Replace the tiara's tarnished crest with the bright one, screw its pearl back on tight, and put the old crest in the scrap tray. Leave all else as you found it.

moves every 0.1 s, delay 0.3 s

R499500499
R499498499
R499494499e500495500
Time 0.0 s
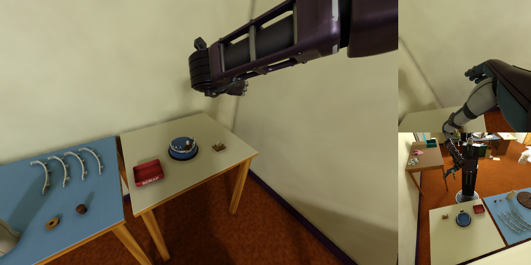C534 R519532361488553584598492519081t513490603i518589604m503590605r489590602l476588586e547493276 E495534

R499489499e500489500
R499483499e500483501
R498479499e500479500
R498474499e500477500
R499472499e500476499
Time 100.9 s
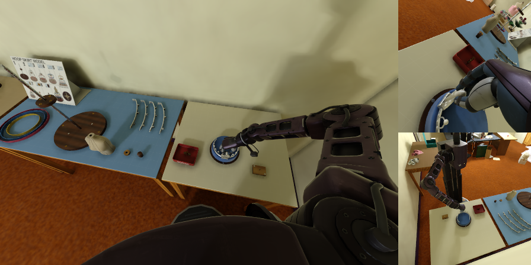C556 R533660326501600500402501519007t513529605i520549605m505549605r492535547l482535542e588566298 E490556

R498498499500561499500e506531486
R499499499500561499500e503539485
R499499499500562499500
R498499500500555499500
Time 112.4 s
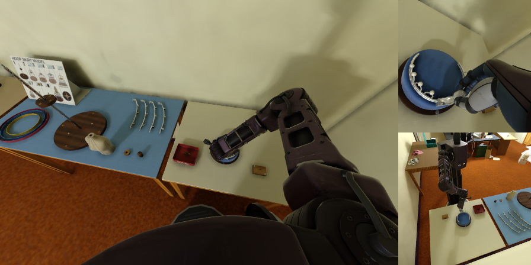C556 R533660326500600501575500566008t513528604i520548605m506548605r492536547l482535543e561568314 E490556

R498500499500491500500t500497500i500502500m500502500
R498500499500483500500t500495500i500504500m500504500e509499497
R498501499500470500500t500495500i500504500m500505500e524503490
R499501499500459500500t500498500e540506481
R500500499500450500500e551507472
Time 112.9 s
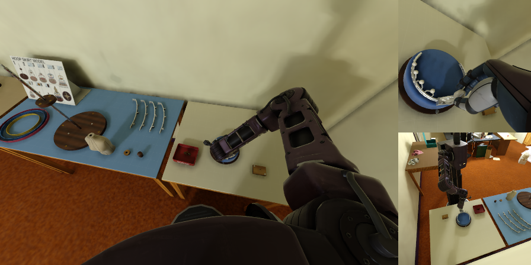C556 R533660325500600500570500571011t512527604i521551606m506550606r492536547l482535543e561567314 E490556

R500499499500445501500i500502500m500502500e555504465
R500499499501442501500r500499504l500499501e552501462
R500499500501440500500r500499503l500498505e544494466
R500499500501440500500r500499506l500499503
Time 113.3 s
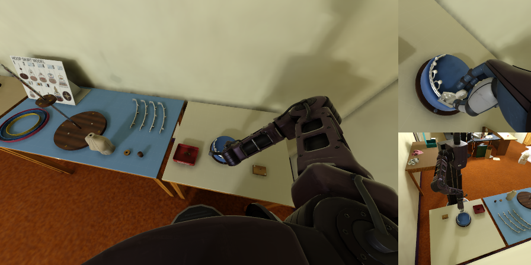C556 R533660325500600499522501597018t512524604i521554606m506554606r492536547l482535543e574569308 E490556

R500499501501441501500r500499504l501499505
R500499500500440501500i499500499r500499504
R500499500500441500500m500499499l501499503
R499499500500441500500i499500500r500500502
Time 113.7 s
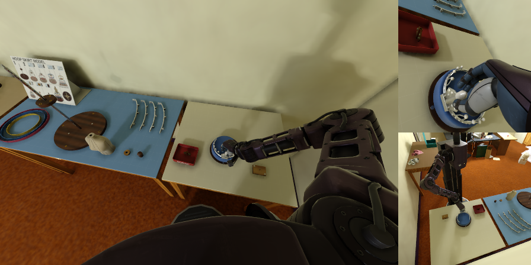C556 R533660326501600500446500584019t512524604i521555606m506556606r492534552l481534546e589568297 E490556

R499499500500442500500l500500501e484501514
R499499499499441500500l500500501e484511511
R501500499499442499500e481518511
R501500499499441499500
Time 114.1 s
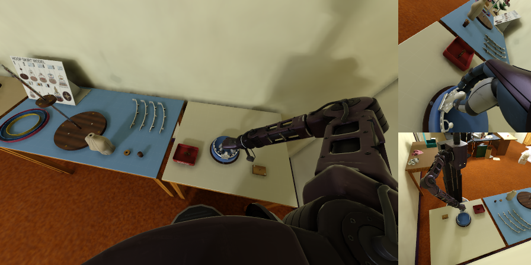C556 R533660326500600501402499521019t512524604i520555605m506555605r492534555l482533549e588562300 E490556

R500500499500441499500
R498499499500441499500
R498499499500442499500
R498499499499441499500
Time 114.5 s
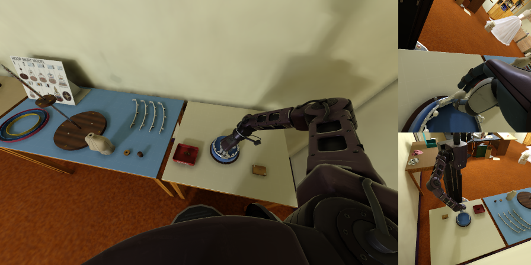C556 R533660326500600501411500454019t513524604i520555605m506555605r492534556l482533550e580567305 E490556

R498499498499441499500
R498499498500441500500
R498499498500442500500
R499499499500441499500
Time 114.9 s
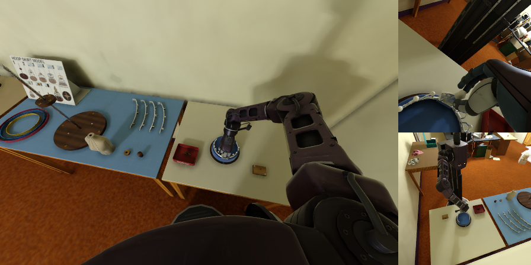C556 R533660326500600500480500402019t513524604i520555605m506555605r492534556l482533550e565569312 E490556

R499499499500441499500e474488508
R499499499500442499500
R499499499500442500500
R499500499500442500500
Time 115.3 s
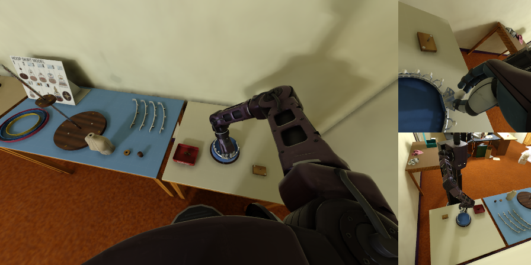C556 R533660325500600500547500412019t513524604i520555605m506555605r492534556l482533550e553568316 E490556

R499500499500443500500
R499499499500450500500e495491502
R499499499500460500500e504497500
R499499499501476500500
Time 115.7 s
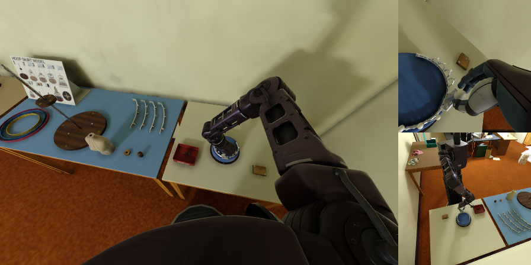C556 R534660326500600500598500481019t513524604i520555605m506555605r492534556l482533550e546563319 E490556

hold
hold
hold
Rt500504500i500495500m500496500
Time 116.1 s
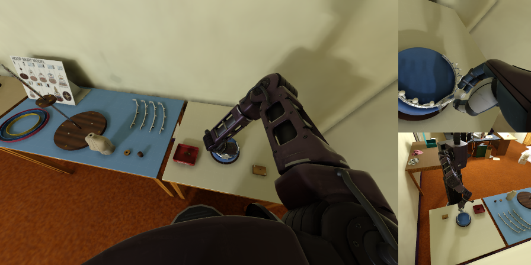C556 R533660325500600500596500526019t513524604i520555605m506555605r492534556l482533550e546561319 E490556

hold
Rt500504500i500494500m500496500
Rt500504500i500494500m500496500
Rt500504500i500499499m500495500
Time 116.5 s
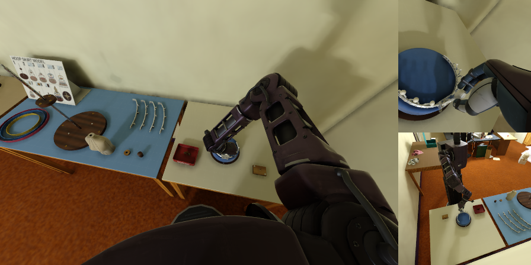C556 R533660325500600500596500528018t513524604i520555606m506554605r492534556l482533550e546561319 E490556

Rt500502500i500498499m499499500
Rt501507497i499496498m499498498r500500498l500500499
Rt501511496i499493498m499496497l500500498
R499500499500507500500t501509497i499494498m500496498r500500497l501500498
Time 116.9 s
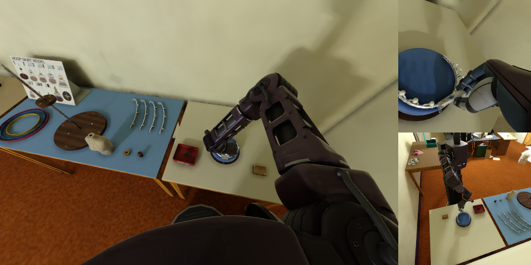C556 R533660326500600500596500528010t513527605i520550606m506550606r492534556l482533550e546561319 E490556

R499500499500520500500l501500498
R500499499500536500500m500496499r500500498l501500498
R500499499500550500500i499494498r500500498l500500498
R500500499500558500500t501510497m500495498r500500498l500500498
R499500499500562500500t501512496i499493498r500500498l500500498
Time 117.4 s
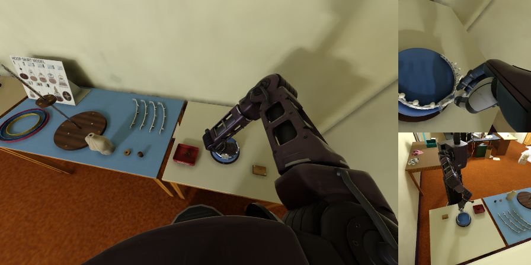C556 R533660326500600500598500517008t513529604i520549605m505550605r492534553l483533548e546561319 E490556

R499499498500561500500t502513496m500495498r500500498
R499499498500561500500i498493498r500500498l500501498
R499500498500561500500r499501498
R499500498500561500500
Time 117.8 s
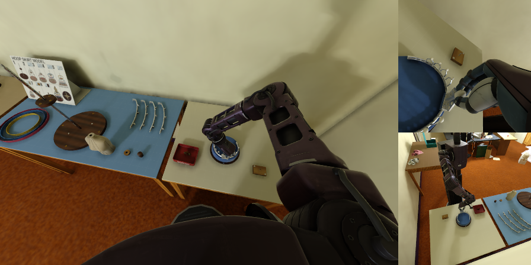C556 R533660326500600500585500448008t512529604i520549605m505549605r492534551l483533546e550567317 E490556

R499500498500561501500
R499499498500561501500
R499499498500561500500r500501499l500501499e538498484
R499500498500561500500
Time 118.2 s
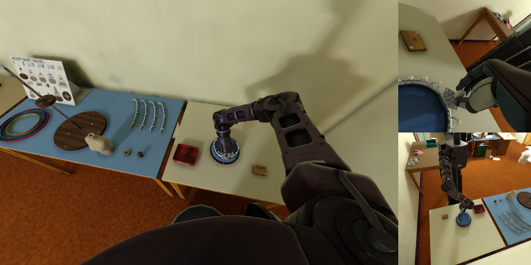C556 R533660325501600500529500404008t512529604i520549605m505549605r492534549l482534544e558571314 E490556

R499500498501561500500
R499500498501561500500
R498499498501560500500
R498500499501560501500
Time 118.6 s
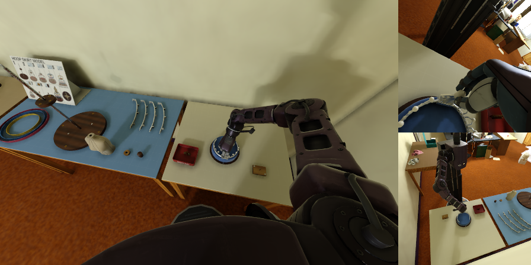C556 R533660326501600500441500419008t512528604i520548605m505549605r491535548l482535543e572571308 E490556

R498500499501562501500
R497499498500562501500
R496499499500562502500e492477513
R497499500501561501500e494493507
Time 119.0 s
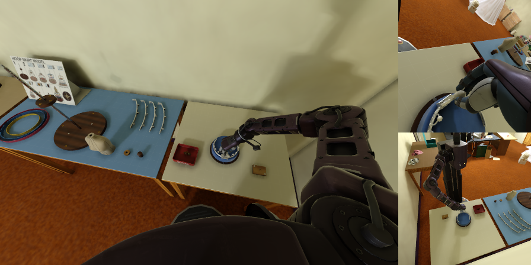C556 R533660326501600500403501478008t512528604i520548605m505549605r492535547l482535543e587568299 E490556

R498500500500562499500t505515495i499496498r500501499e502514495
R499500499500560499500e506531486
R499500499499561499500e502540485
R499500499499561499500
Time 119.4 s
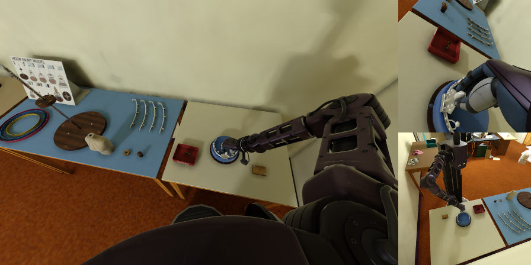C556 R532660326498600500425498566008t511527605i520547605m505548604r492535547l482535543e586561301 E490556

R498500499500554499500
R498500499501541500500i499492498e479518510
R496500499500531500500e477506516
R496500499500526500500e465485532
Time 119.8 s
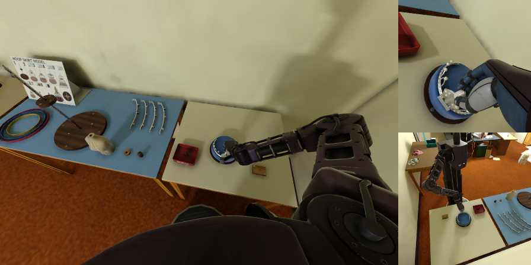C556 R533660326500600499497501600008t513529604i520549605m505549605r492536547l482535543e587574297 E490556

R497500499500525500500e456474538
R498500501500528500500t502511496i497491496m500493497e451470537
R499499501500531499500e456479526
R499499500500525499500e469487516
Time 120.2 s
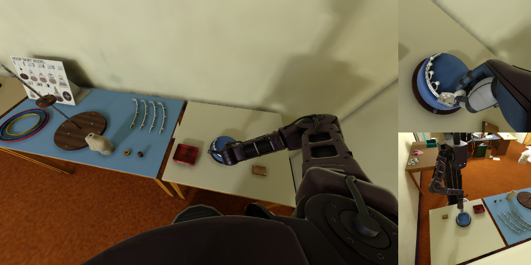C556 R533660325500600500543500590007t513530604i521549606m505550605r492536547l482535543e577577303 E490556

R498499500500513500500i499493497m499496498
R498499499500504500500t502511497i499493498
hold
hold
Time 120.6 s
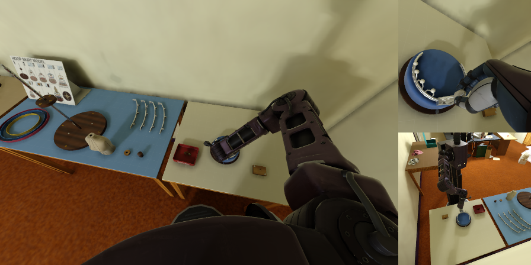C556 R534660325500600500571500570008t513529604i520549605m506549605r492536547l482535543e562568314 E490556

R499500500500499500500t501507498i499495498m500498499
R499500500500497500500t500502500i500499500m500499500
R499499499500490500500t500498500i500502500m500501500
R499499499500482500500t500496500i500504500m500504500e511500496
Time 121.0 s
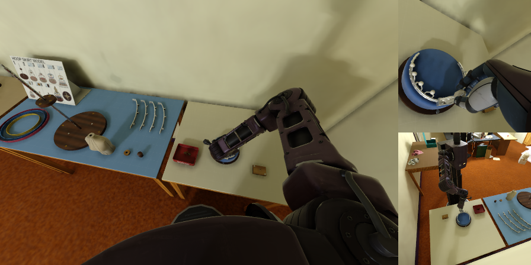C556 R533660325500600500576500565008t513529604i520549606m505549605r492536547l482535543e560568314 E490556

R499500499500470500500i500504500m500504500e527503489
R499500499500460500500t500497500e539507481
R500500499500450500500i500503500m500502500r500500501l500500501e550507472
R500500499500445501500r500499503l500499503e554504466
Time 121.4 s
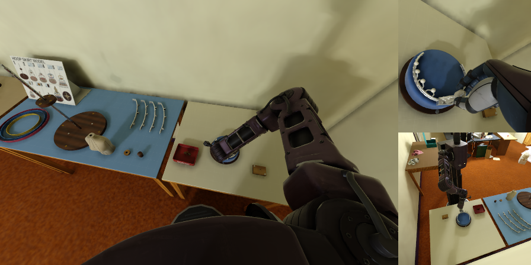C556 R533660326500600500570500571011t513527605i520551606m505550605r492536547l482535543e562568314 E490556

R500500499500442501500m500501500e553501462
R499499499500440500500r500498505l500499505e544495466
R499498500501440500500m501501501r500500504l500500503
R499499500501440501500r500500503
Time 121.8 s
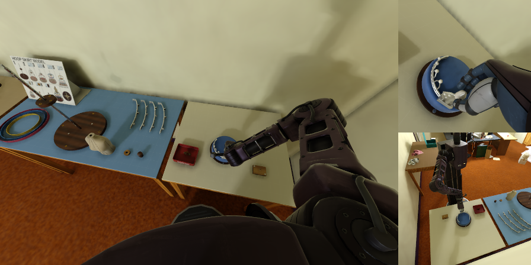C556 R533661326500600499513501599018t513524604i520555606m505554605r492536548l482535544e578570305 E490556

R499499500500440501500r500500503l500500501
R500499500500441500500r500500502l500500501
R500499500500441500500
R500499499499441500500r500500501e484501514
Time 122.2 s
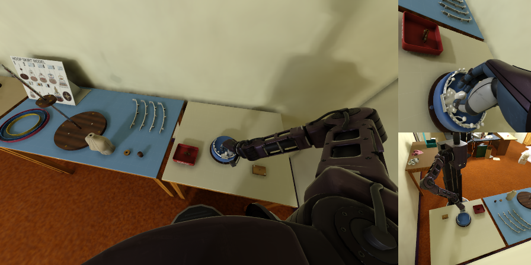C556 R533660326501600500438500579019t513524604i520555606m505555605r492535553l482534548e590566297 E490556

R499499499499440500500r500499501l501499501e484513510
R500500499499441499500e481518510
R500500499500441499500
R500500498500442499500
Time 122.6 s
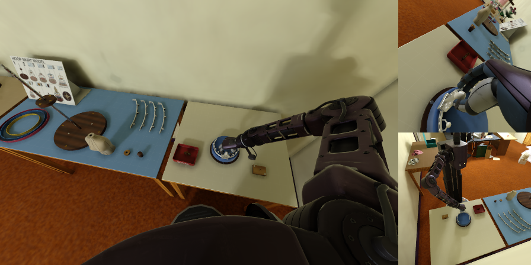C556 R533660326499600501401499511019t513524604i520555606m506555606r492535555l481534549e586563301 E490556

R499499499499442499500
R499499498499442499500
R498499499499442500500
R498499498500441500500
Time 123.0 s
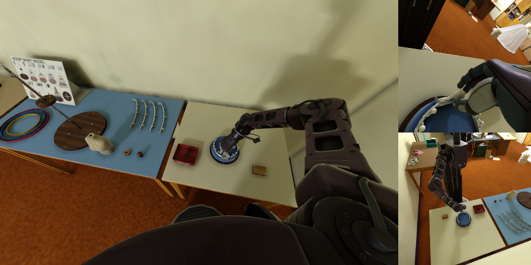C556 R533661326500600501422501437019t513524604i520555606m506555606r492534556l482533550e576568307 E490556

R498499499500440499500
R499499498500441499500
R499500499500441499500e470490510
R499500498500441500500
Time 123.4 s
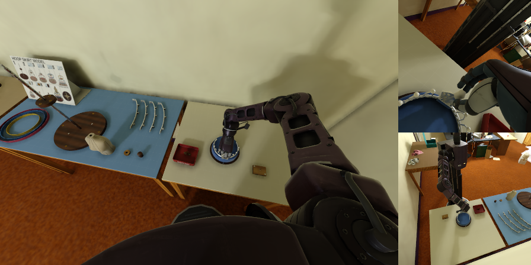C556 R533661326499600500489500401019t513524604i520555606m506555606r492534556l482533550e562570313 E490556

R499499499500441500500
R499499499500442499500
R499499499500442499500
R499499498500443499500
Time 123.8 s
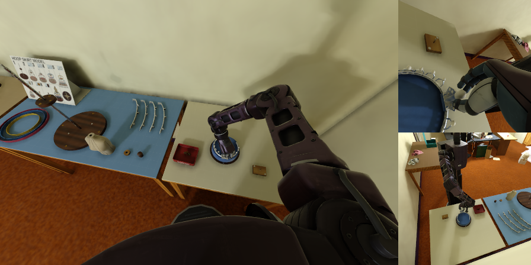C556 R533660326500600500564500423019t513524604i520555606m506555606r492534556l482533550e550567317 E490556

R499499499500450500500e496491502
R499499499500460500500e505497500
R499500499500477500500
R499500499501490500500
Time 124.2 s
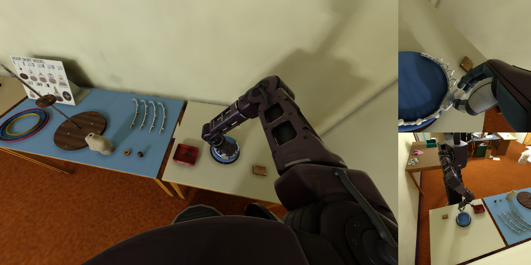C556 R533660326500600500599500490019t513524604i520555606m506555606r492534556l482533550e545562319 E490556

hold
hold
R499499499500501500500
Rt500505500i500494500m500494500
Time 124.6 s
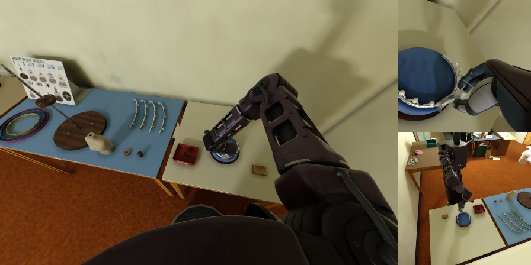C556 R533660326500600500596500528019t513524604i520555606m506555606r492534556l482533550e545561319 E490556

hold
Rt500505500i499493500m500494500
Rt500505500i499493499m499498499
Rt500503499i499497499m499497498
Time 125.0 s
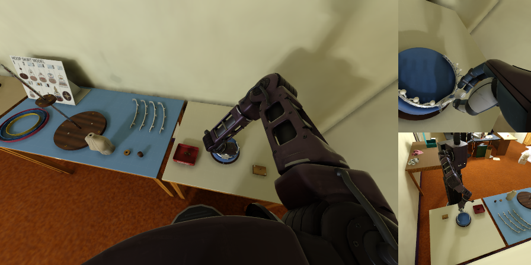C556 R533660325500600500596500527018t513524605i520555606m506554606r492534556l482533550e546561319 E490556

R499500499t501508497i499495498m499494497r500500498l500500499
Rt501513495i499493497m500492497l500500498
Rt501510497i499494498m500494498r500500497l501500498
R499499499500507500500t501510497l501500498
R500499499500520500500r500500498l501500498
R500499500500536500500r500500498l500500498
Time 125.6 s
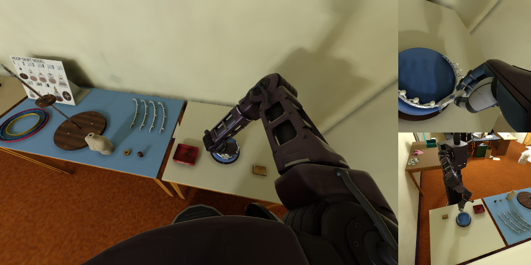C556 R533660325500600500596500527009t513529604i520549606m505550605r492534555l482533549e546561319 E490556

R500499500500550500500r500500498l500500498
R500499499500558500500t501512496i498494498m500494497r500500498l500500498
R500499499500560500500t502513495i498493497m500493497r500500498
R499499499500560500500t502514495r500500498l500501498
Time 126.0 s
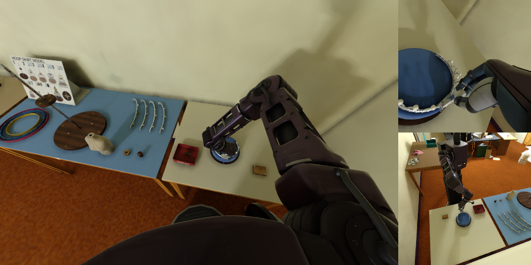C556 R533660326500600500600500504008t512529604i520549606m505549606r492533552l483533546e547562319 E490556

R499499498500561500500r500501498
R499499498500561500500
R499499498500560500500l500501499
R499499498500560500500
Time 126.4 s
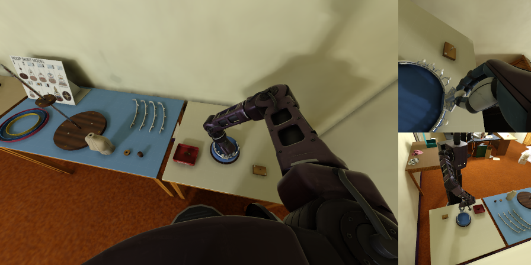C556 R533660326500600500573500432008t512529604i520549605m506549605r492533550l482533544e552568316 E490556

R499499498501560500500r499501499e534501487
R499499498501560500500
R499499498500560500500
R499499498500560501500
